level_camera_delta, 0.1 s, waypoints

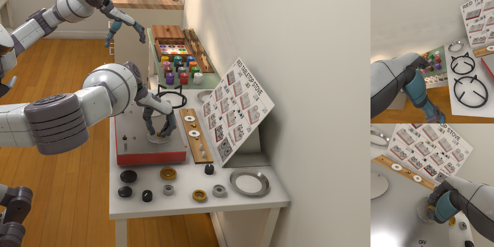R -43 751 1123, 0 100 -2, 100 1 4, 20, tips 22 38 153, 34 77 155, 9 78 154. L -229 599 1594, 1 100 0, -86 1 -50, 119, tips 22 29 142, 30 -145 144, 6 -145 145. Base. Camera 843, 4 53 84, 100 -8 0

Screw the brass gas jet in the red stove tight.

R499500500502471500499t500500500i500498499m500500500 L500501500500500500500t500501500i500500499m500500500 B500500500
